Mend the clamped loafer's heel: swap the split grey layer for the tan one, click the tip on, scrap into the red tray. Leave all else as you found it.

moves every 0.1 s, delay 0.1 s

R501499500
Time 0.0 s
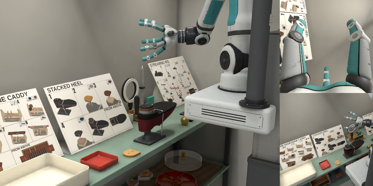C514 R502538648400507504501462592158t500410647i585472647m553573647r447573647l415472647e585461578

R499501501501500498500t500504500i496501500m498497500r502497500l504501500
R497504502502500496500t500507500i493502500m496494500r504494500l507502500
R495508502505499491500t500510500i491503500m494492500r506492500l509503500
R493513503507497486500t500510500i491503500m494492500r506492500l509503500
R493517501509496482500t500508500i490503500m494492500r506492500l510503500
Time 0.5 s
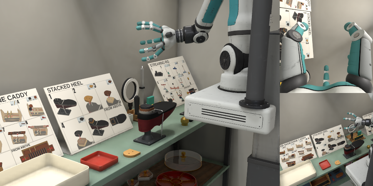C514 R500541649402517503496457590146t500419647i577475647m547565647r453565647l423475647e585461577

R495521499511496480500t500506500i490503500m494492500r506492500l510503500
R498522497512495478500t500505500i490504500m494491500r506491500l510504500
R500522495511494478500t500506500i490504500m494491500r506491500l510504500
R502521493511493478500t500507500i490504500m494491500r506491500l510504500
R503522493510492478500t500507500i489503500m493491500r507491500l510503500
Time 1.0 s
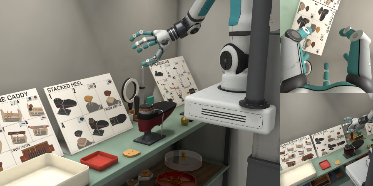C514 R499554648415553501468446578117t500430647i562480647m538552647r462552647l438480647e585460574

R503522493509491478500t500508500i489503500m493491500r507491500l511503500
R503522493509490478500t500508500i496501500m497497500r503497500l504501500
R503523492509489478500t500509500i496501500m497496500r503496500l505501500
R503523491508488478500t500509500
R504524491506488478500t500502500i492503499m495493499r505493499l508503499
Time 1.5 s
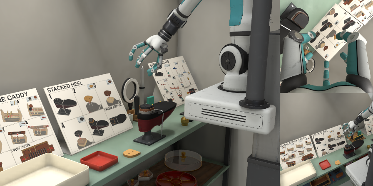C514 R501568643443582500433454559094t500443647i551483647m531544647r469544647l449483647e584460573

R504525491505487478500t500514497i477508494m486481494r514481494l523508494
R505528490505487478500t500502500i501500500m501501500r499501500l499500500
R505529490504487479500i507498501l493498501
R505530490503488480500
R504530491502489482500
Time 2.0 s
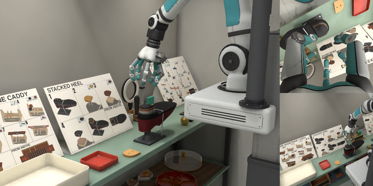C514 R504584638481598499408482535084t500449647i547485646m529540647r471540647l454485646e576462580

R504528492501491487500
R504525495501494491500
R503522497501497495500
R502517499
R502512499
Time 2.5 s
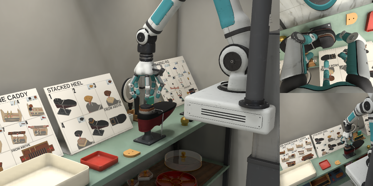C514 R505599635500600500403500524088t500448647i549484647m531542647r469542647l451484647e564466588

R502507499500500500500
R502504500
R501501500
hold
hold
hold
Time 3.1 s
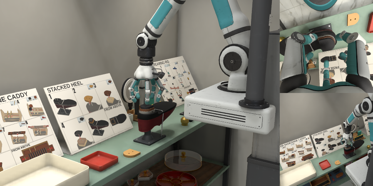C514 R506602635500600500403500524088t500448647i549484647m531542647r469542647l451484647e561467590

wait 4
R502499500
R503498500
hold
hold
Rt500501500
R501500499500501500500t500505500i496501500m498497500r502497500l504501500
R501501498500503500500t500508500i493502500m496494500r504494500l507502500
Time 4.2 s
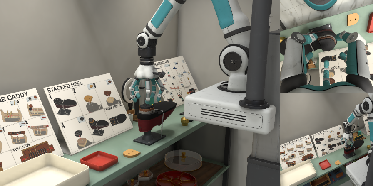C514 R506601635500600500403500524088t500448647i549484647m531542647r469542647l451484647e562466589

R501503497500504500500t500506500i490503500m494491500r506491500l510503500
R501505497500505500500t500506500i495501500m497496500r503496500l505501500
R500509498t500505500i495501500m497496500r503496500l505501500
R501512499500502501500t500509497i490503497m494492497r506492497l510503497
R501512500t500501500i499501500m499499500r501499500l501501500
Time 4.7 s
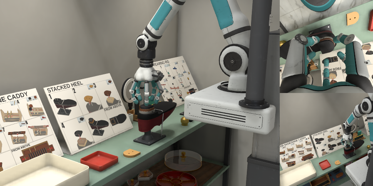C514 R506604634500600500405500530070t500458647i541486647m526535647r474535647l459486647e560467590

R501511500t500499500i501500500m500500501r500500501l499500500
R501508500m502502501r499502501
R502505500
hold
hold
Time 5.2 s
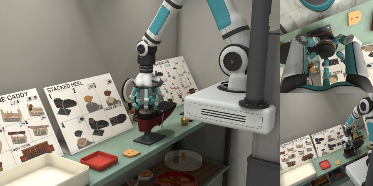C514 R506610634500600500405500531065t500459646i539487646m524533647r476533647l461487646e557469593

Rt500501500i499500500m499499500r501499500l501500500
Rt500505500i496501500m497496500r503496500l504501500
Rt500508500i493502500m495493500r505493500l507502500
Rt500510500i490503500m493491500r506491500l510503500
Rt500510500i490504500m493492500r506492500l510504500
Rt500500499i497501500m499499499r501499499l503501500
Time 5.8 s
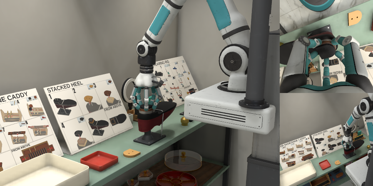C514 R506610634500600500405500531052t500467647i533489646m520527647r480528647l467489646e557469593

Rt500505498i496502498m495493496r505493496l504501498
Rt500504497i496501497r505492495l504501497
hold
R502500499i495502498l504502498
Rt500504499m495493497r505492497l505502498
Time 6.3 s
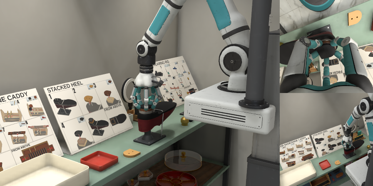C514 R506610634500600500405500531048t500469646i530490645m519526646r481526646l470490645e557469593

Ri496502499m496495498r504494498l504502499
R502501500t500501500i499500500m499498500r501498500l501500500
Rt500499500i501500500m501500500r500500499l500499500
Rm501500500r500501500l499500500
Rt500499500i501499500m501501500r500501500l499499500
Rt500498500i502499500r499501500l498499500
Rt500496500i503499500m502502500r498502500l497499500
Rt500496500i503499500m502503500r498502500l497499500
Rr498502500
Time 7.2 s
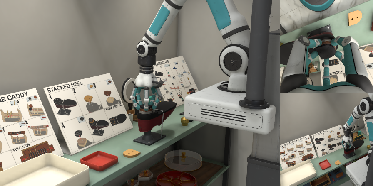C514 R506610634500600500405500531055t500465646i533489646m521528647r480529646l467489646e557469593

R501500500t500500501i500500501m499499500r500499500l500500501
Rt500505501i496502501m496495500r503495500l504502501
Rt500508501i493503501m494492500r505492500l507503501
Rt500505500i496502500m499499500r502497500l504502500
Rt500507497i491503496m494492496r505492496l509503496
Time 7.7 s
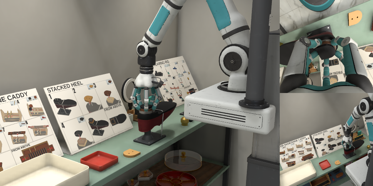C514 R506610634500600500405500531052t500466648i532490648m520527648r480528647l468489648e557469593

Rt500520489i474508485m483477484r516477485l527509485
Rt500531481i460513472m474465471r525465472l540513472
Rt500533479i458513469m473463468r526463469l543514468
Rt500528483i463513473m477468473r522466473l538512472
Ri462513472m477468472r522465472l539513471
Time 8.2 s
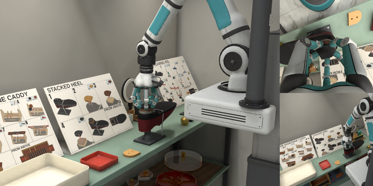C514 R506610634500600501405500531042t500472644i527490645m517523644r485526645l471491645e557469593

Rt500528483m476467472l540513471
hold
hold
R502500500
R502497500
R502494500
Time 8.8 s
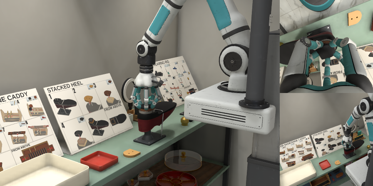C514 R506610633500600500405500531042t500472644i526491645m516523645r485527645l471491646e557469592

R502490501
R502485501
R503481502
R507480508
R513482516
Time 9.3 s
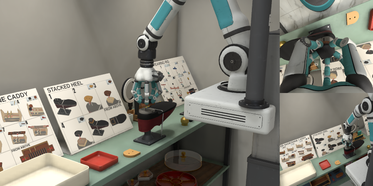C514 R506603634500600500405500531042t500472644i526491645m516523645r485527645l470491646e561467590

R520488527
R527494535
R531497540
R532500541
R529505537
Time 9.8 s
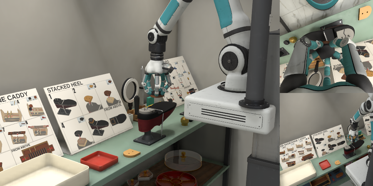C514 R519598652499600500405499531042t500472644i526491645m516524645r485527645l470491646e566466593

R525510532
R519517524
R513522517
R508521510
R505518505m478466472l541514469
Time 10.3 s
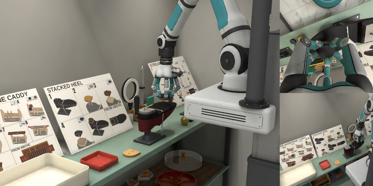C514 R529607666500600500405500531042t500472644i526491645m516524645r485527645l470491646e566471604

R503513502
R502507500
R501502500500500500500
hold
hold
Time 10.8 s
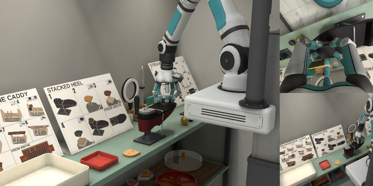C514 R530612667500600500405500531042t500472644i526491645m516524645r485527645l470491646e564473609

R501501499t500515493i479507489m487481489r512480489l523508488
R501502499t500501500i499500500m500499500r500499500l501500500
R501503499t500499500i501500500m500501500r500501500l499500500
Rm500501500r499501500
Rt500501499i501499500m500501500l498499501
R501501499t500500499i502499500r500501500l497499501
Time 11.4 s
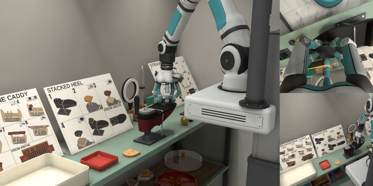C514 R530612667500600500405500531047t500469645i527491645m517526645r484528645l471491645e564473609

R501498499t500496500i506498501m503503500r497504500l493498501
R501494499t500489500i514496501m508509500r492507500l487496501
R500487498t500486501i516495501m510512501r490509501l484495501
R499481496t500490501i511497501m507509501r492506501l490497500
R494481489t500495501l496498500
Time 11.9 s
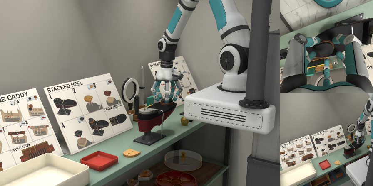C514 R530609667500600500405500531070t500457645i541486646m525535646r476536646l457486647e565472607

R487484481
R479490471l501500500
R474495463m501500500
R471498459
R471499459
